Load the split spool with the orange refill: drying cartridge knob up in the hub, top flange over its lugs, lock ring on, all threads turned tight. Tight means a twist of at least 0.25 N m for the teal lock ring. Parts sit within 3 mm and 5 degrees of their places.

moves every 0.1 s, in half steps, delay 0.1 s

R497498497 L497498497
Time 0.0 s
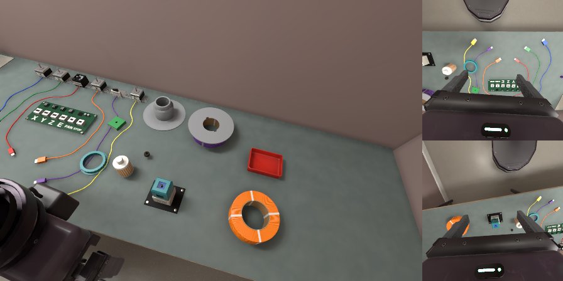C556 R459580261500600500406500533110e466505185 L373593323500600500406500533110e311512278

B502498499
B507493498
R500500500 L500500500 B515485496
L504502502 B522478494
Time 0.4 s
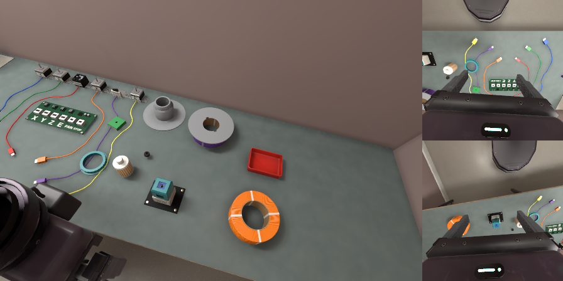C556 R462580261500600500406500534110e470505186 L376593324500600500406500533110e316512280

B529472492
B534466491
B539461489
B542458488
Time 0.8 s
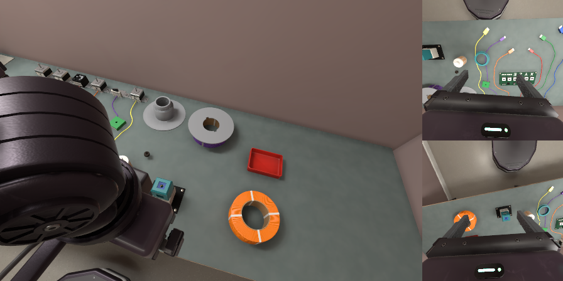C556 R485580268500600500407500536110e489505192 L400594333500600500407500536110e338512290

B544455487
B546454487
B546453487
B545454487
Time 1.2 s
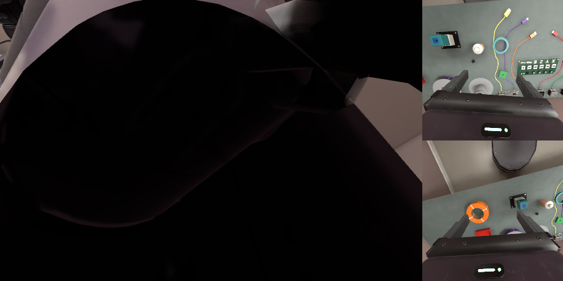C556 R514580275500600500408500540110e516505199 L432593343500600500408500540110e368512303

B543456488
B541460489
B537464490
B531469491
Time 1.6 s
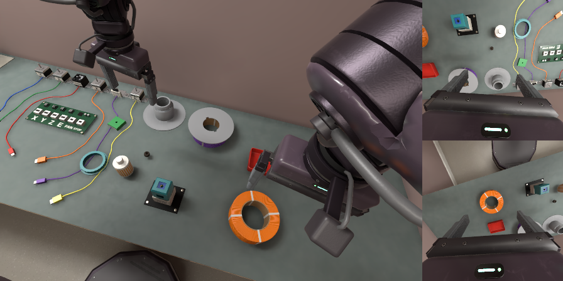C556 R541581280499600500410499543110e540505204 L462593352500600500410500543110e395512314

B525474493
B519481495
B512488496
B505495498
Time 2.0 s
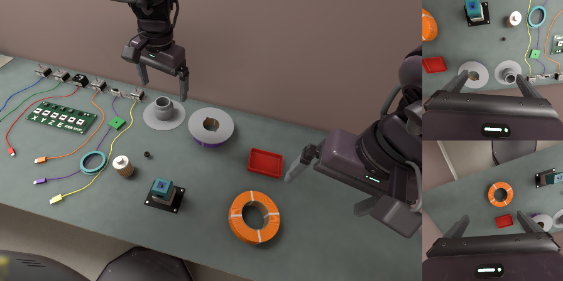C556 R555581282499600500411499545110e551505206 L477593355500600500411500545110e409512318

hold
hold
hold
hold
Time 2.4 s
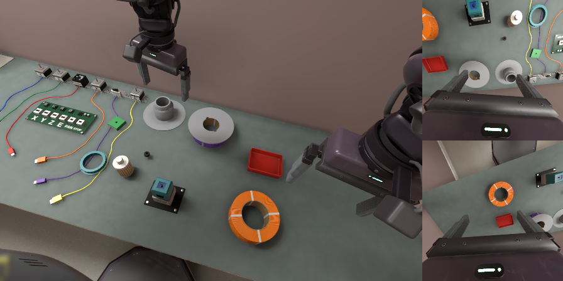C556 R553580282500600500411500545110e551505206 L475593355500600500411500545110e409512318

hold
hold
hold
hold
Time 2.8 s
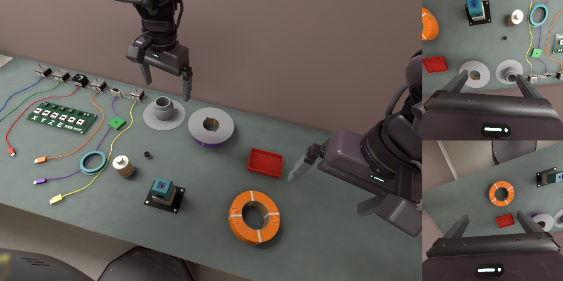C556 R555580282500600500411500545110e552505206 L477594355500600500411500545110e410512319

hold
R502514477497488506460e495496490 L500508500500514500460
R507530455498474511460e502504472 L506520500500530503460
R507546438501460520460e521528451 L513530501502546504460
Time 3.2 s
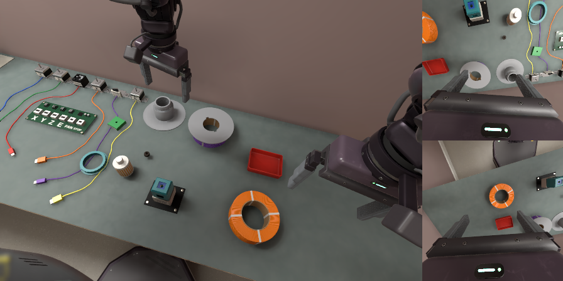C556 R555584278495600498407496536110e552505202 L477596356499600500416499555110e411512319

R504558429508446527500e524538440 L518536501503562506500
R493562441519434532465e522544433 L523542502504574504500e537518505
R479558458532426533500e526560437 L523544505503582503465e532530513
R468550487545426528500e531576441 L523542508503584503500e533530512
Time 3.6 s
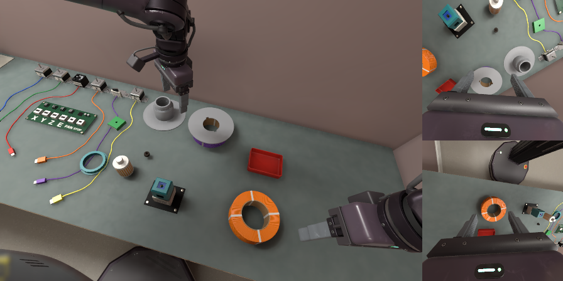C556 R554597265471596505405472486064e557517187 L482605356496600503457495590071e418516319

R462540511556428525500e530580448 L526538508503584503500e531528510
R454532525564432522500e526584458 L526536505503584503500e526530513
R446528534570436522500e522580471 L528534502504584501500e523534513
R438522543576438525500e519570485 L528530502504584501500e519528509
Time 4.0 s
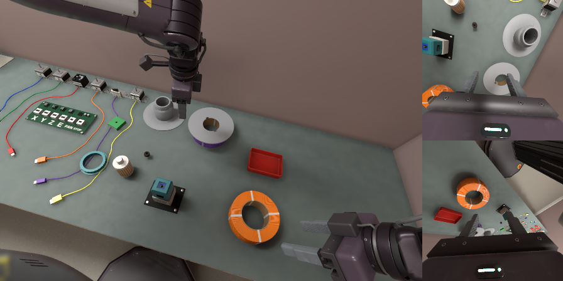C556 R544605271446580527433479428064e563535176 L489613358498600508521493598064e423522322

R434516547580444526500e520564499 L527526503506586500500e517524508
R434510550584452524500 L530522503506584500500e514516502
R435508551588458523500 L528520502508582500500e514518505
R445508553590466516500 L530516501508582500500e511512502
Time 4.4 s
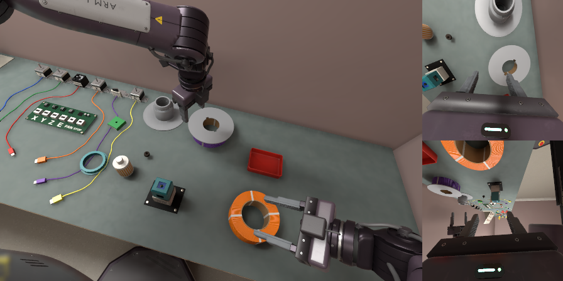C556 R532608281423549540464518409064e566545176 L495618358502599511570490571064e426525323

R456512552589476510500 L531514499508582500500e510512501
R463514553589482499500 L532512498513580498500e509512503
R469516556587486486500 L534508493513578498500e508506500
R472518562584488472500 L534504490514576497500e507508501
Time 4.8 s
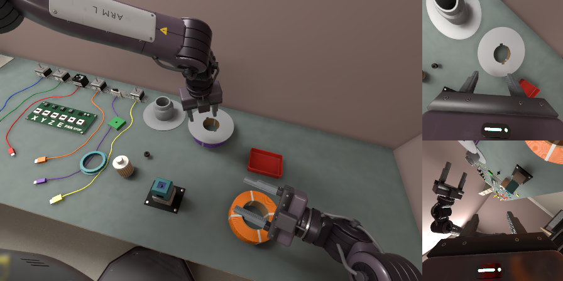C556 R523611293413516546479574436064e570567183 L503622358511598515598486515064e427527323

R477524566581488461500 L535500489516576498500e507506498
R481526564579484451500 L538500486517574497500e510504498
R486528558575480441500 L540500478517574497500e507506501
R497532544569474433500 L538504462516574498500
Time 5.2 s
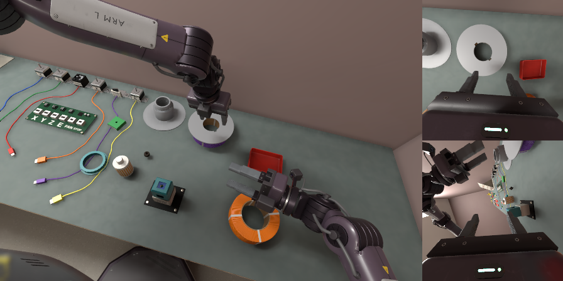C556 R519617309412518544519598498064e571583201 L513622355524596517586487451064e428528323

R511534527564470426500 L538508448516574498500
R533538503559464423500 L538512431516574498500
R556542481551460422500 L536516415514574500500
R584540455543456419500 L532522396513576498500
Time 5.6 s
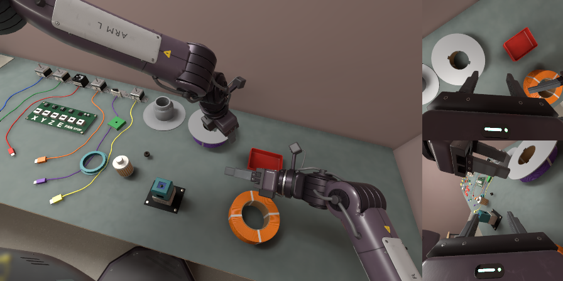C556 R526627311421549536561564548064e574576210 L522626340532594511545495411064e431526321

R601538433534452420500 L526526382510576498500
R605536418525448424500 L512532377507572498500e529498481
R603536408516446430500 L499538376504568501500
R588530412508450442500 L487538389501558501500
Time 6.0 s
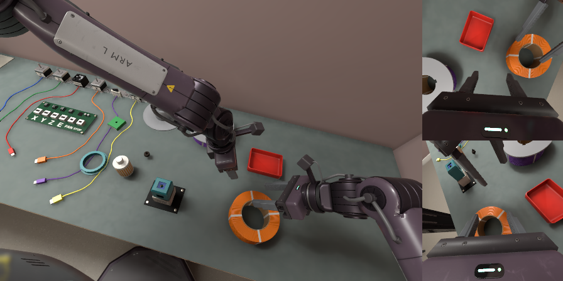C556 R549635294448582523558514580064e575567204 L525633313535594498490501400064e437525316

R570524426501458455500e501480484 L482534409499546501500
R547516448499470469500 L480526437499530501500
R526510467499482480500 L483518459499518501500
R509506481500490489500 L488508478
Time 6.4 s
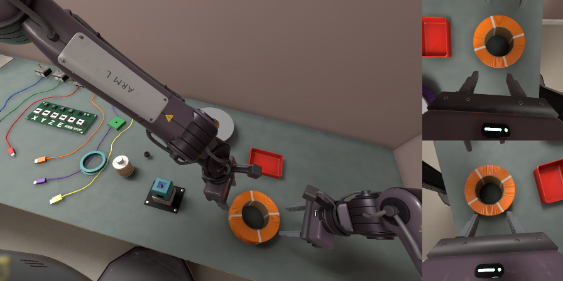C556 R561639282466593514539500592064e575564200 L522639298532594489465501406064e440526315

R501502490498496496500 L493502490500504500500
R498500496499498499500 L497500497500502500500
hold
L497498500
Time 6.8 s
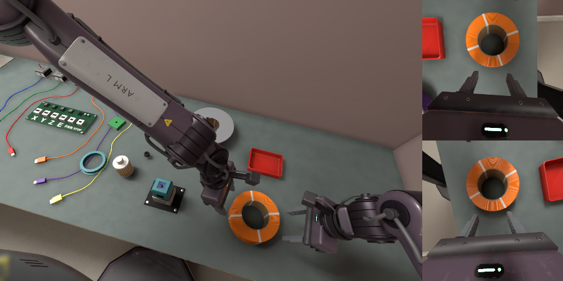C556 R562640280468594512537500593064e575564200 L521640297532594488463500407064e440526315

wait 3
R496496499 L496498499
R494496497 L496496499
hold
hold
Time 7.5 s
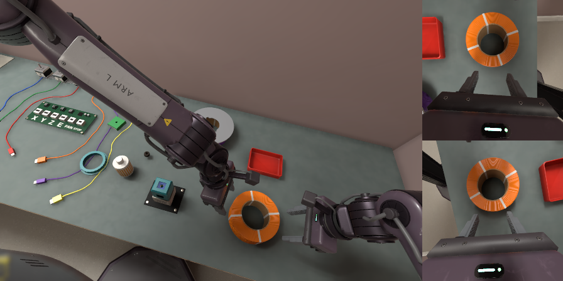C556 R562640280468594512537500593064e575564199 L521640297532594488463500407064e440526315

R497498500
hold
R499504501 L499506499
R503518503 L504520501499500499500e506530511
R506534503 L509534503e509544517
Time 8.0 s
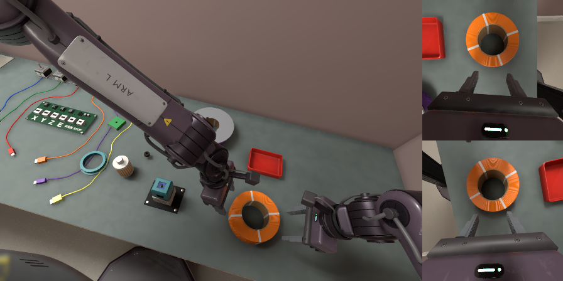C556 R562641281468594512537500593064e575564200 L521641296532594488463500407064e441528316

R503544503 L509542503e515548514
R500544503 L506544500e516552512
R496542502501500499500 L503542497e512548511
R489532503 L505532494e513538504
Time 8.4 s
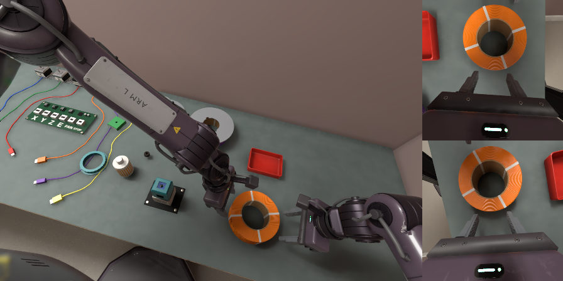C556 R563650282468594512537500593064e575567202 L524651297532594487463499407064e443539319

R480518503 L513518493e516530498
R479508505 L514508491e513526498
R483502503 L511502494e508522500
R485502505 L510500493e506516500
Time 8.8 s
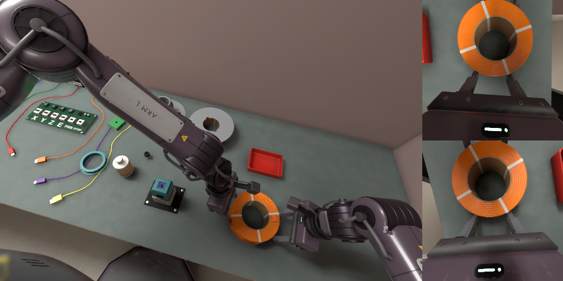C556 R561654282469594513537500593064e575568203 L526654296531594488464500407064e445543319

hold
L513500493
hold
hold
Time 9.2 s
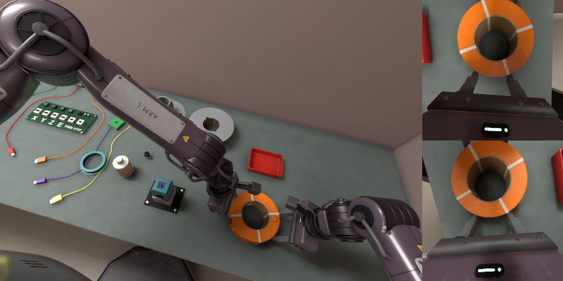C556 R560654282470595512537500593064e575568203 L526655296530594488464500407064e445544319

R482488505 L510486493
R482472505 L510470493
R485448505 L513446493
R483428503 L511426491
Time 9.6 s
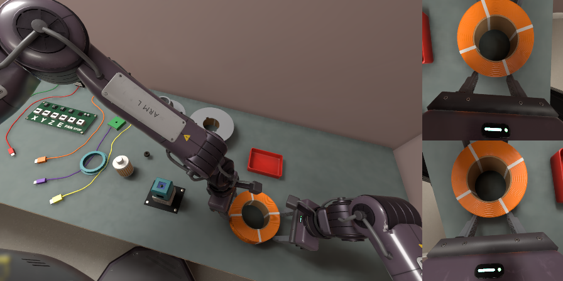C556 R561651283470595512537500593064e575567202 L526652296529595488463499407064e444540319

R482416502e503476500 L510414490
R482412505e503470503 L510408493
R483414506e502470504 L511410494
R486420506e502472504 L513416493
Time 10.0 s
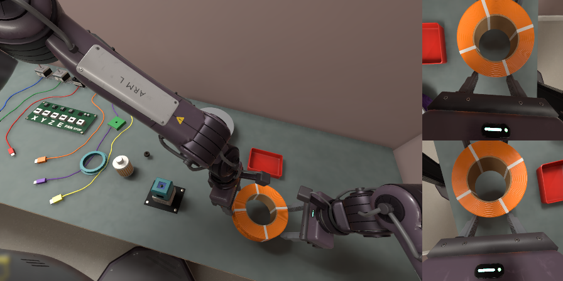C556 R560636282470595512537500593065e575562201 L526637296530595488463500407064e440532319

R486432503e500468503 L513426493
R483444503e497464506 L511438491
R485458505e499468504 L511452491
R485470505e500482503 L513468493
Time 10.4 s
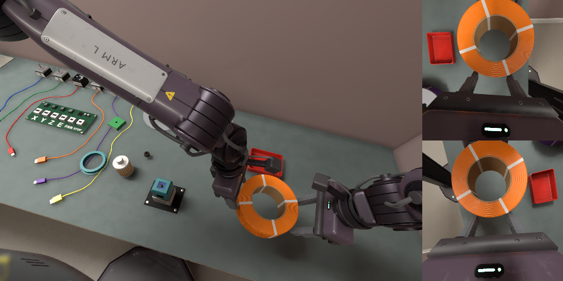C556 R560621282470595512537500593065e575553201 L526621296529595488463500407065e435524317

R485482505e500488503 L513480493
Re500490503 L513486493
hold
hold
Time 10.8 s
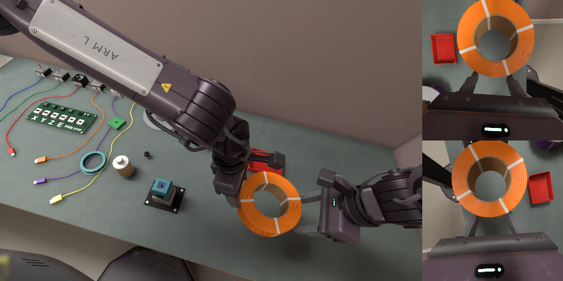C556 R560619283470595512537500593065e575552201 L526619296529595488463500407065e435523317

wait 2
B501500502
B502500504
R485494505 B504501506
B505501508
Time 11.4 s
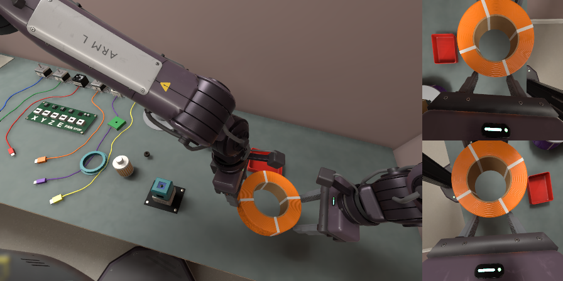C556 R560618284470595512537500593065e575551203 L525619297529595488464500407065e434523317

B506501510
B506501512
B507501513
B508501514
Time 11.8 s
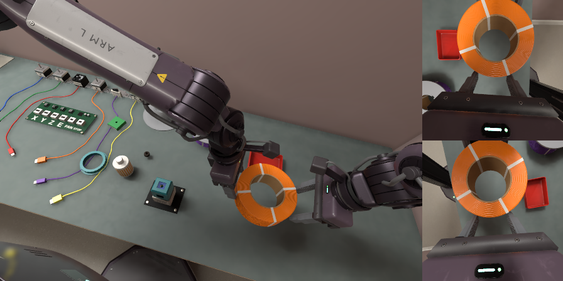C556 R559619291470595511533500594065e576551211 L524619303530595489467500406065e432523320

B509501515
B509501516
B509502517
B509502517
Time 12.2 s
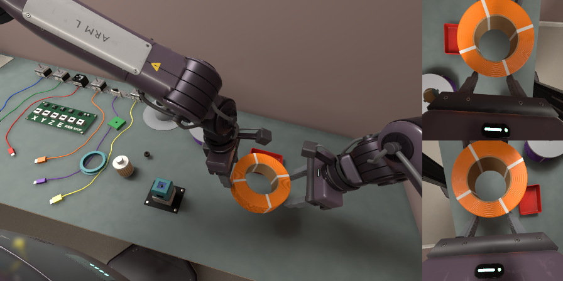C556 R557618300469595509529500596065e578551221 L521619311530595491472500404065e428523323

B509501516
B509501516
B509502516
B509502515
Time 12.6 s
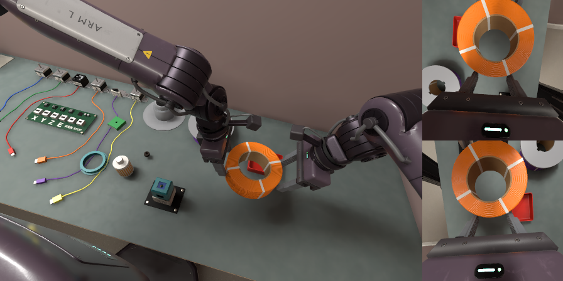C556 R553618309469595508524500597065e579551232 L517619318531595492477500403065e424523326

B508501514
B507501513
B506501511
B505501509
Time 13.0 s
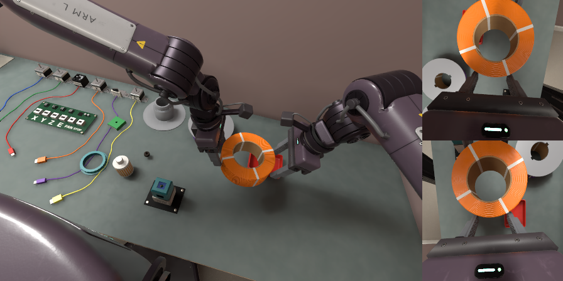C556 R550618318469595506520500598065e579551241 L514619325531595494481500402065e421523328

B504500508
B503500506
B502500504
hold
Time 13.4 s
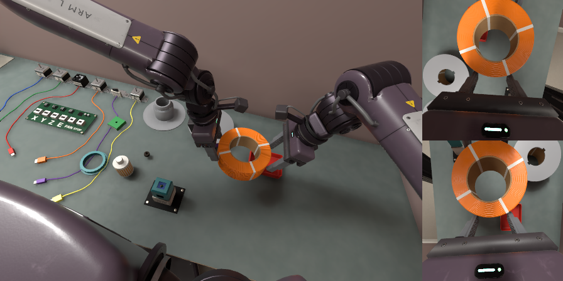C556 R549618321469595505518500598065e579551244 L512619328531595494483500401065e419523329

hold
hold
R474486508 L504482502
R463480521501500504500e496480525 L493476515500502493500
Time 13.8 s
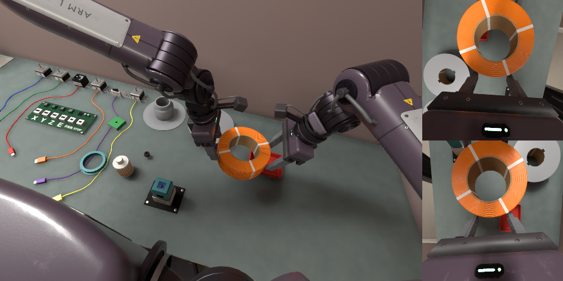C556 R549618322468595505518500598065e579551245 L512619328531595494483500401065e418523329

R443486537501502504500e490462538 L474482536500504493500
R427496553502504506500e483458556 L458492551500506493500
R417502563503504505500e480468565 L449500563500506493500
R415504564502504503500 L445504565498506494500
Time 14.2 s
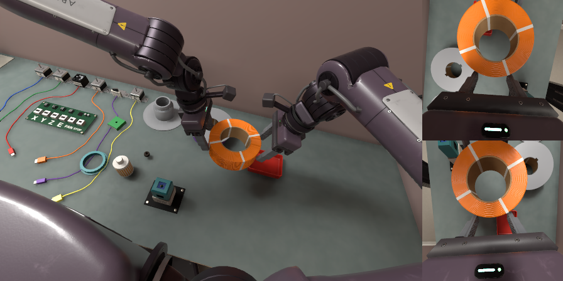C556 R539617331468595506521501598065e576543256 L502618338531595494480500402065e408522331

R415508564503504505500 L447506564498506494500
R415508564503504505500 L447506564500506493500
R414508565503504505500 L444506563500506493500
R412506566503504505500 L443506564500506493500
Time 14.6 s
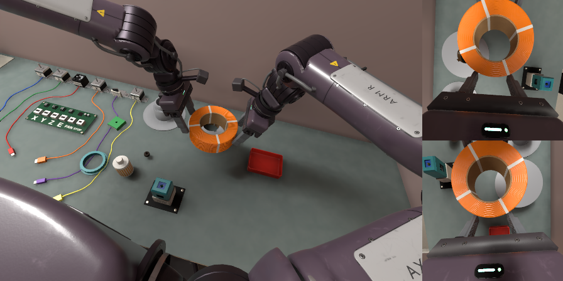C556 R524621345469595507525501597065e570542272 L488621354531595492476500403065e398523334

R412506566503504505500 L444508563499506496500e466526514
R413508568503504505500 L444508563499506496500e465536517
R415508567503504505500 L444510563498506494500e470538516
R412506566505506504500 L444508563499506496500e474540516
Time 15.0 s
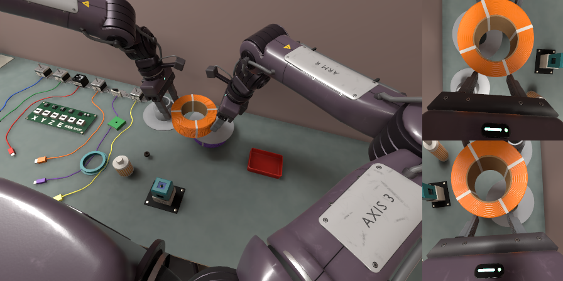C556 R509624359470595508529501596065e559542288 L473624370531595490471500404065e390529336

R412506566506506505500 L444508563499506496500e480540514
R412506566505504507500 L444510563499506496500e489540512
R414508565503504505500 L446510562499506496500e496538512
R417510563505504504500 L448510558498506494500e506534513
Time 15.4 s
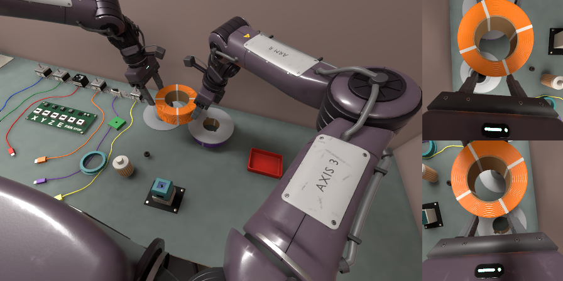C556 R493627373470595510534501594065e545545301 L458627386530595489467500406065e386536338

R427510556505504504500 L457512550499504496500e512530511
R438508543503504505500 L468512537499504496500e518534512
R456508528 L485510520499504496500
R471508515 L502510506
